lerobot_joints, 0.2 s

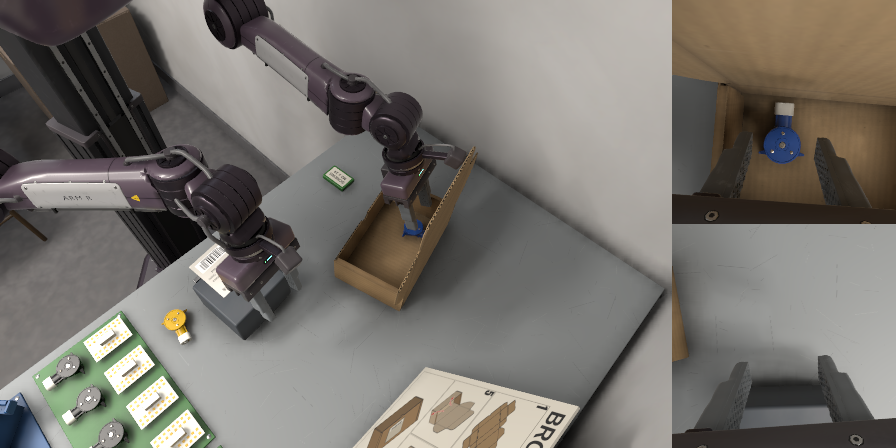R joints -3 12 -27 105 31 -83 4, 461 -162 117, 30 -8 -95, -11 -99 5, 53. L joints 13 -5 -15 76 18 -69 -4, 575 119 74, 33 0 -94, -2 -100 0, 50. Torso joints 886. Base. Camera 679 -349 749, -28 46 -84, 87 50 -2
{"right_j1.pos": -3.3, "right_j2.pos": 11.6, "right_j3.pos": -26.8, "right_j4.pos": 105.1, "right_j5.pos": 30.6, "right_j6.pos": -82.7, "right_j7.pos": 4.0, "right_grip.pos": 49, "left_j1.pos": 12.5, "left_j2.pos": -5.0, "left_j3.pos": -14.8, "left_j4.pos": 75.6, "left_j5.pos": 18.0, "left_j6.pos": -69.2, "left_j7.pos": -4.0, "left_grip.pos": 45, "t1.pos": 886.1, "forward.pos": 0.0, "left.pos": 0.0, "turn_left.pos": 0.0}

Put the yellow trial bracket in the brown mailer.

{"right_j1.pos": -12.2, "right_j2.pos": 16.3, "right_j3.pos": -26.4, "right_j4.pos": 113.5, "right_j5.pos": 34.4, "right_j6.pos": -81.4, "right_j7.pos": 6.5, "right_grip.pos": 49, "left_j1.pos": 11.5, "left_j2.pos": -3.2, "left_j3.pos": -14.6, "left_j4.pos": 82.5, "left_j5.pos": 18.5, "left_j6.pos": -75.0, "left_j7.pos": -5.2, "left_grip.pos": 45, "t1.pos": 886.0, "forward.pos": -0.1, "left.pos": 0.0, "turn_left.pos": 0.0}
